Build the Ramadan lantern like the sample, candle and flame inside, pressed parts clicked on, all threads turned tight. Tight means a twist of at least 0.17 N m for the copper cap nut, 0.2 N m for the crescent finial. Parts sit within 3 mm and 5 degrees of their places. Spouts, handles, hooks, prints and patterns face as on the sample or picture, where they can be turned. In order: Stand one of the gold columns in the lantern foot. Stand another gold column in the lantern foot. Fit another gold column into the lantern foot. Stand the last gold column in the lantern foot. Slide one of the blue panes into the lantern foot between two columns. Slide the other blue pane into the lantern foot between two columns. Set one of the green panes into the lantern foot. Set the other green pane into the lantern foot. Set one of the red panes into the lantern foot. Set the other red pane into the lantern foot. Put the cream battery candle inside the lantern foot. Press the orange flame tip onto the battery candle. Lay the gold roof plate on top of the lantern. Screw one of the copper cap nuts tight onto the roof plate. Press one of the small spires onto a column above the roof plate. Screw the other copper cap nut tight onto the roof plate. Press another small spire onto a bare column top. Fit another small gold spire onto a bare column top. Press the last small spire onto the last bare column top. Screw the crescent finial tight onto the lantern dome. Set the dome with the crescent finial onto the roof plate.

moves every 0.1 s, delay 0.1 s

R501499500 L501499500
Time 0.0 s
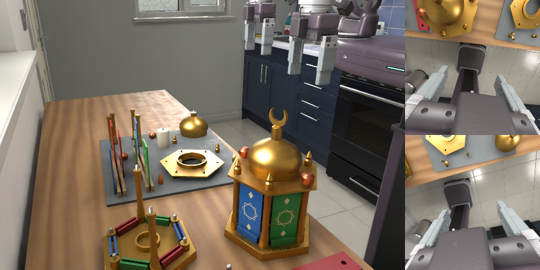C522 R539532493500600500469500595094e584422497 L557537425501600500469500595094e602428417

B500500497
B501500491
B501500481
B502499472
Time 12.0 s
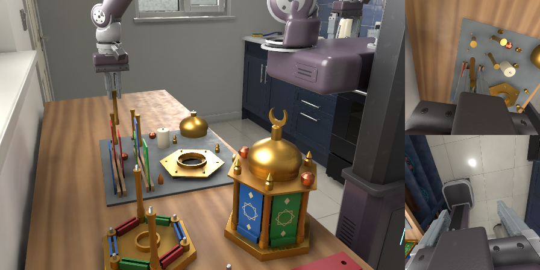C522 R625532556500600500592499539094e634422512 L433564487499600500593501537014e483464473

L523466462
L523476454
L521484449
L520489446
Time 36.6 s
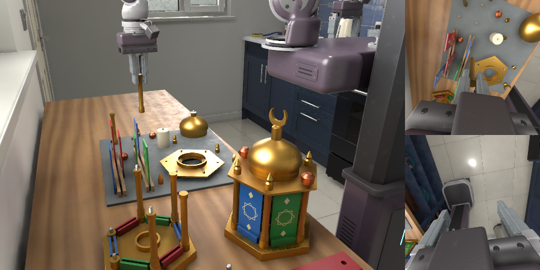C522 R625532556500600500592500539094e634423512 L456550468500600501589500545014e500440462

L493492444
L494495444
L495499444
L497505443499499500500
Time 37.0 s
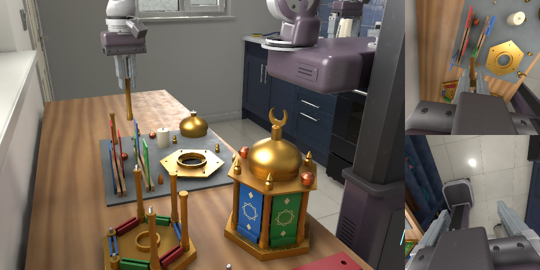C522 R625532556500600500592500539094e634423512 L453548448500600501589499545014e500439449

L498511444
L501517447
L502521448
L503524449
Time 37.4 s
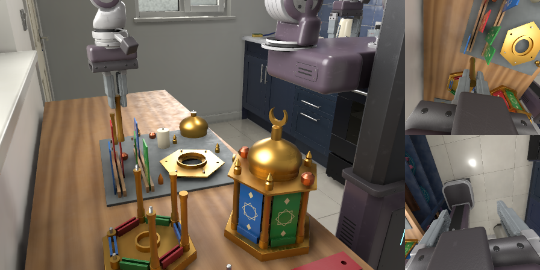C522 R625532556500600500592500539094e634423512 L453553422500600501589499546014e497443436

L504525449
L504525450499500500500
L505525450
L504525451
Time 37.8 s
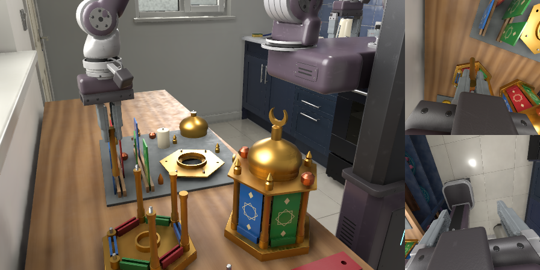C522 R625532556500600500592500539094e634423512 L454564401501600501589499545014e494453423

L504523454
L504519461
L503514471500500500500
L502509481
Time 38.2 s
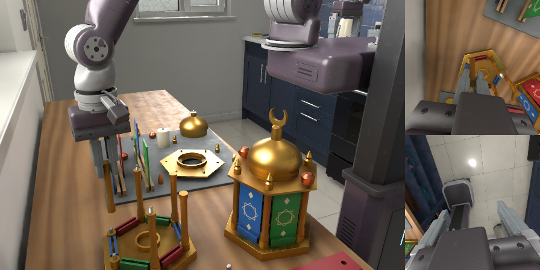C522 R625532556500600500592500539094e634423512 L455573383501600501589499545014e493464411

L502505490
hold
hold
hold
hold
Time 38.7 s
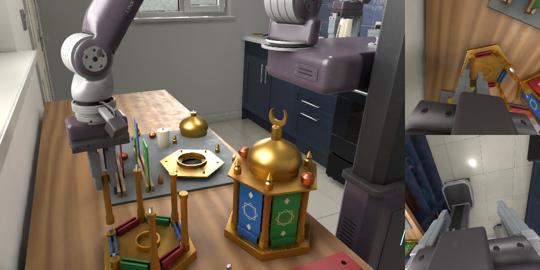C522 R625532556500600500592500539094e634423512 L456575379501600501589499545014e493468407

hold
L500499501
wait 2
L501499501
hold
L501500501
L501503500
L501507499
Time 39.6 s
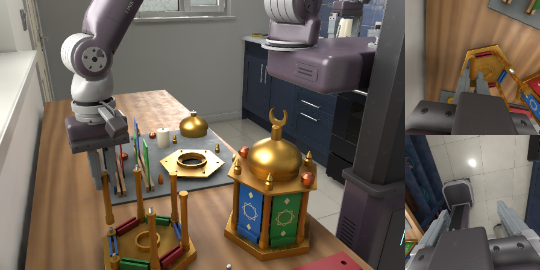C522 R625532556500600500592499539094e634423512 L456576379501600501589499545014e493468408

L501507499
L501506499
L501507500
L501510501
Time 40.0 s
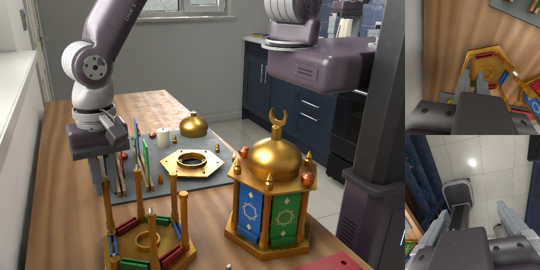C522 R625532556500600500592499539094e634423512 L456579379501600501589499545014e493471407

L500511501
L501512501
L501517501
L501521501
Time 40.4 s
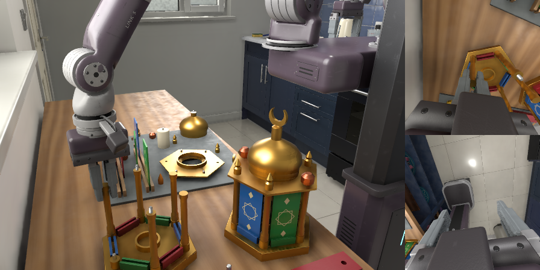C522 R626532556500600500592500539094e633422512 L456581379500600501589499545014e492473406

L501522501
hold
hold
L502520501
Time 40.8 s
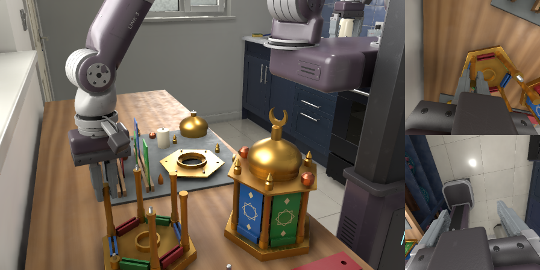C522 R626532557500600500592500539094e633422512 L455581379499600500589500545014e492474406

L501511501
L501502501
L501500501
hold
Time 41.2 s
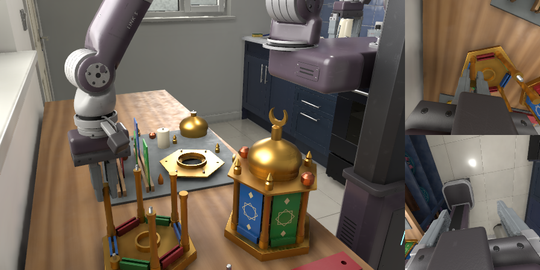C522 R625532556500600500592500539094e633423511 L456581379500600501589500545014e492473406

hold
L501500500
L501500500500499499516
hold
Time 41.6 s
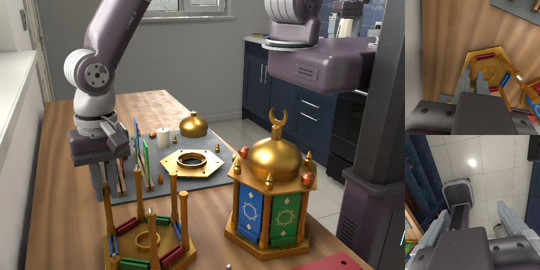C522 R625532556500600500592500539094e634423511 L456581379500600501589499545014e492473406

hold
L501499501500500500500
L502498501
L502493501
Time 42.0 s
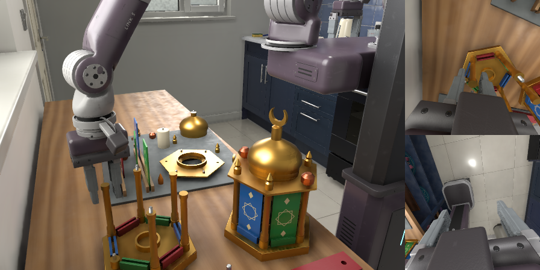C522 R625532556500600501592499539094e634423511 L455582379501600501589499546030e492473407

L501488501
L500477500
L499469503
L497471517
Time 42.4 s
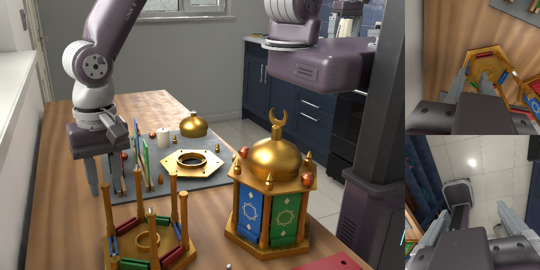C522 R625532556500600501592499539094e634423511 L456576379501600501589499546030e493469407

L493477533499500501500
L490488546
L489496553
L489499555
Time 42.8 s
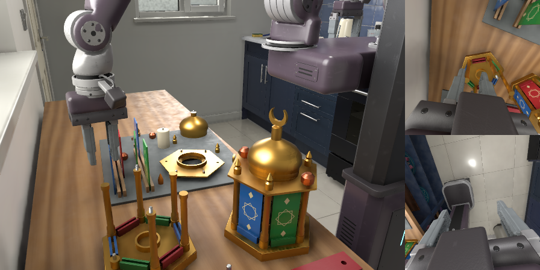C522 R625532556500600501592499539094e634423511 L453567391500600499589501546030e493459416

L488500555501499500500
L488499555
L489499555
L489499555
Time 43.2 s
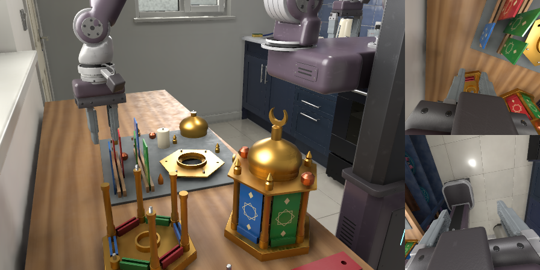C522 R625532556500600501592499539094e634423511 L447567414500600499588500547030e489457429

L489500556
L488500555
L488499555
L488499555
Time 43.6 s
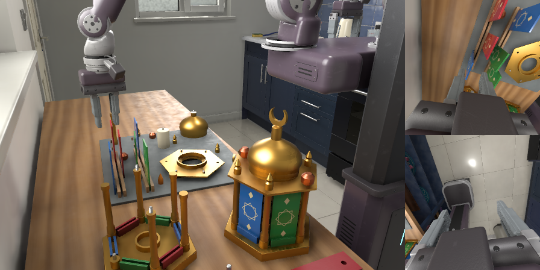C522 R625532556500600500592499539094e634423511 L441567437500600499588500547030e486457443

L489500555501499500500
L489501554
L489502554
L489506554
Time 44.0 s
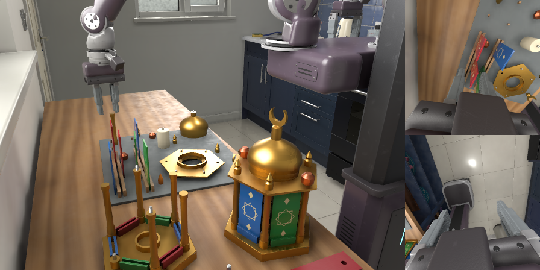C522 R625532556500600500592499539094e634422511 L436567460501600499588500548030e483460457

L489510553
L490515551
L490517549
L491517541
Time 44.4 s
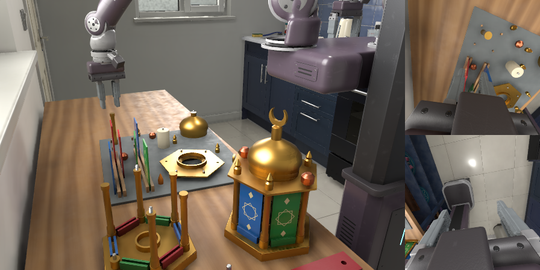C522 R625532556500600500592499539094e634422511 L430572483501600499588500548030e481469470

L493516533501499501500
L496511522
L498506513
L500502506
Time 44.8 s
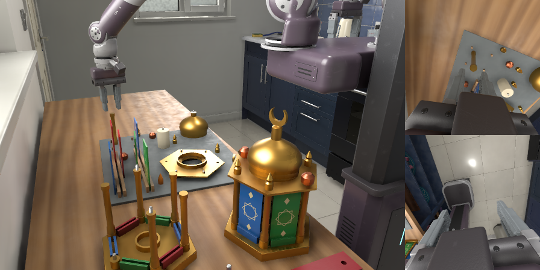C522 R625532556500600500592499539094e634422511 L426578498501600499588500548030e479481478

hold
hold
hold
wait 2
L501498498
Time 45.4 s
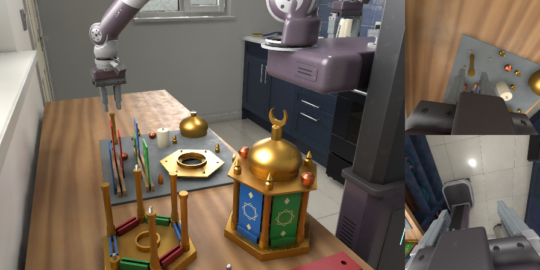C522 R625532556500600500592499539094e634422511 L426579499500600500588500548030e479482479

hold
hold
hold
L501503499
L501508499
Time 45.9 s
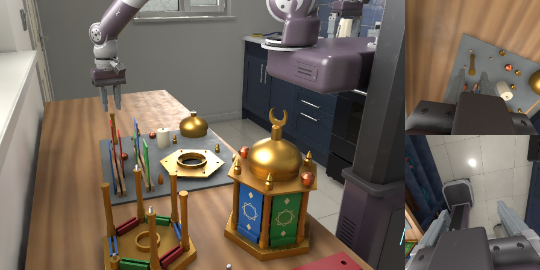C522 R625532556500600500592499539094e634422511 L426579499500600500588500548030e479482479

L501514499
L500517499
L501515499
L501510500
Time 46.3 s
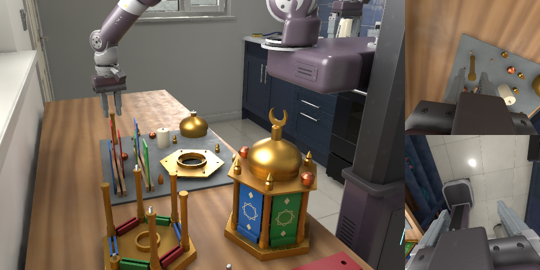C522 R625532556500600500592500539094e634422511 L426585499500600500588500548030e478487479

hold
hold
L501498499
L501499499
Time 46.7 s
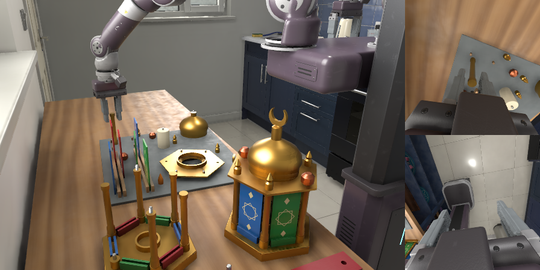C522 R625532556500600500592499539094e634422511 L426588499500600500588500548030e478489479

L501499500500500500470
hold
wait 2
L501498499
L501493499
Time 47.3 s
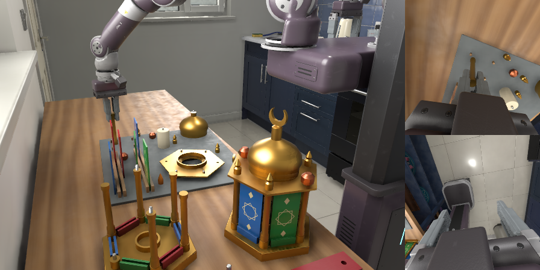C522 R625532556500600500592499539094e634422511 L426588499500600500588500548014e478490479

L502487499
L506477498
L511467496
L516457493
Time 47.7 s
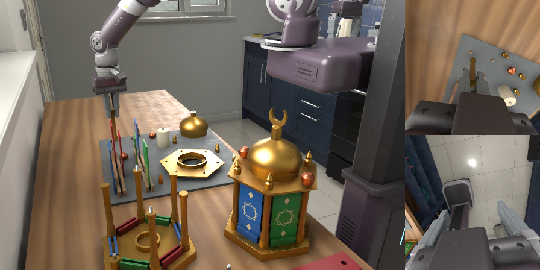C522 R625532556500600500592499539094e634422511 L426585499500600500588500548014e479484479

L519450491
L521450484
L521453476
L519462464
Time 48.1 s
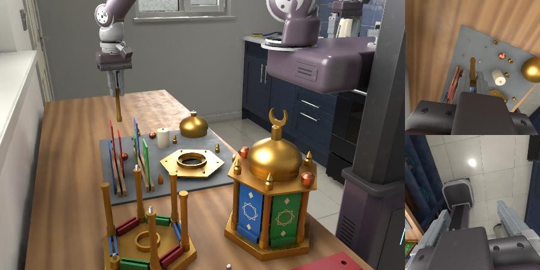C522 R625532556500600500592499539094e634422511 L434564495499600500588501548014e485464476

L517474453
L513485446
L511492443
Re500501500 L510495443e503486470
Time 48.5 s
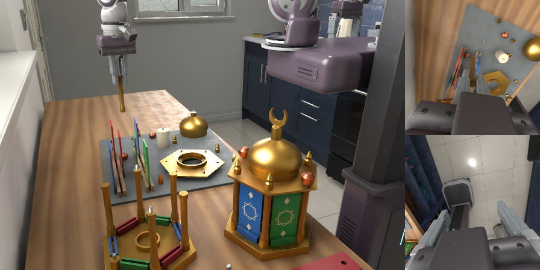C522 R625532556500600500592500539094e634423511 L441552477500600500588500548014e491449465

L510495442
L511496443
L511496443
L510495443
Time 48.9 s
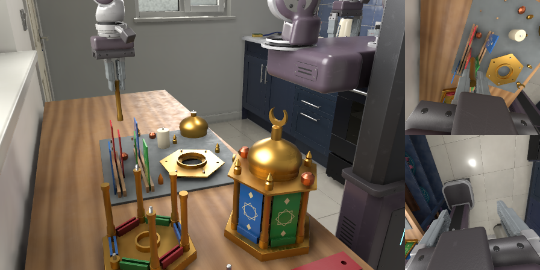C522 R625532556500600500592500539094e634423511 L445551453500600501588500548014e494444452

L511495442
L511495443
L511496443
L510496443
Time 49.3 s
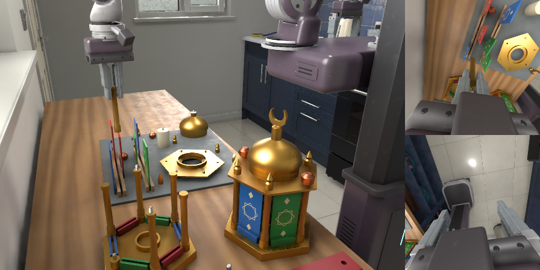C522 R625532556500600500592500539094e634423511 L449549432500600501588500548014e497442439

L510496442
L510495443
L511495443
L511496442
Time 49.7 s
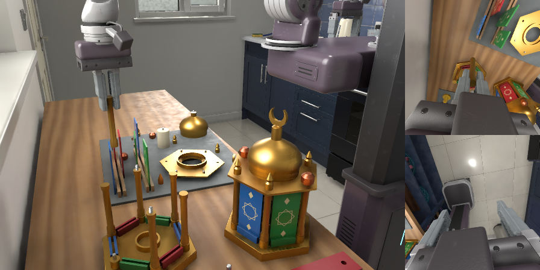C522 R625532556500600500592500539094e634423511 L453548405500600501588500548014e499443427

L510496443499499500500
L511496443
L511500444
L510511448
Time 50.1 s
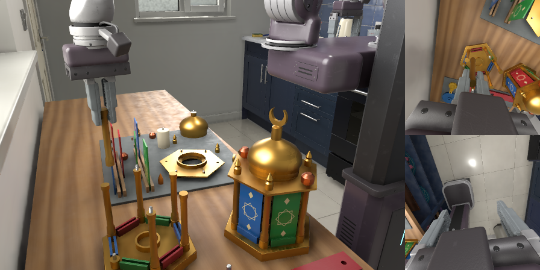C522 R625532556500600500592500539094e634423511 L458546381500600501587500549014e502447414

L509525454
L506539469499500499500
L504547484
L502547494
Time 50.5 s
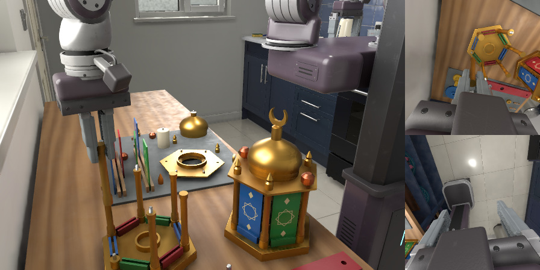C522 R625532556500600500592500539094e634423511 L461556363501600501587499549014e501460402

L502539499
L501526501
L501516501
L501507501
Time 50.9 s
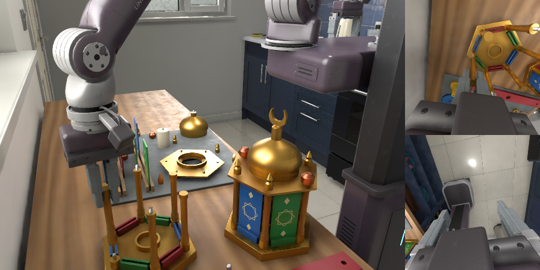C522 R625532556500600500592500539094e634423511 L462573361501600501587499549014e498471399

hold
hold
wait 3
L501498502
hold
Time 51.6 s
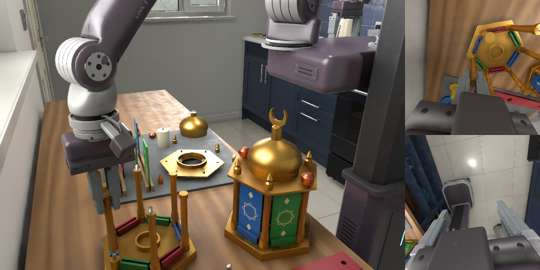C522 R625532556500600501592499539094e634423511 L462575361501600500587499549014e498473398

hold
hold
L501504501
L500508501
L500508501
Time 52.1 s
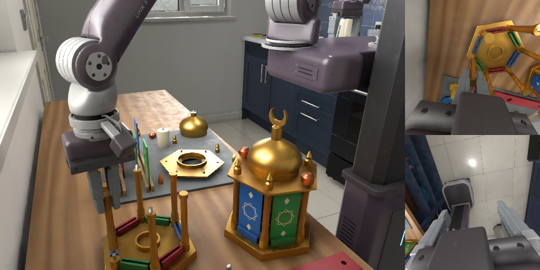C522 R625532556500600501592499539094e634423511 L462575361501600500587499549014e498473398

L500506500
L501508501
L501510501
L501511501
